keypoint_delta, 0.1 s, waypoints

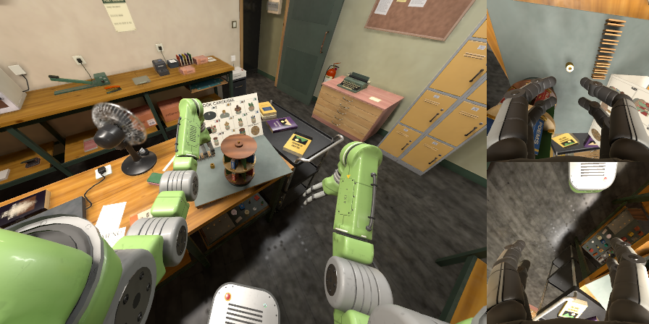R 319 575 305, 0 100 0, -98 0 17, 126, tips 18 -74 147, 18 74 147, -18 74 147, -18 -74 147. L -184 583 603, 7 99 12, -45 -7 89, 36, tips 18 26 146, 18 -26 147, -18 -26 146, -18 26 146. Base. Head 10 48. Camera 792, 0 75 67, 100 0 0

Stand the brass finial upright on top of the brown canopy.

R500500500501501500501501500 L492567501487504484518497519t500500500i500501500m500500500r500499500 B500500500 E498499
